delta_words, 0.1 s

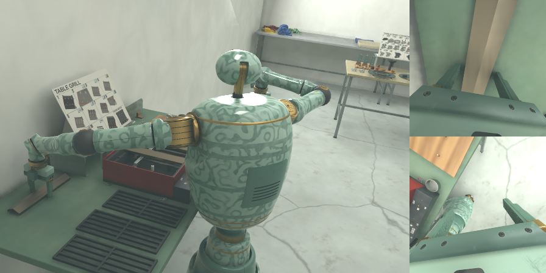R 329 684 1793, 0 100 1, 85 0 53, 110. L -580 910 1302, 0 100 0, 94 0 -34, 78. Base. Camera 925, 4 42 91, 100 -10 0

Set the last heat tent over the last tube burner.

R right 0 L right 0 tipaway 0 close 39 B500500500
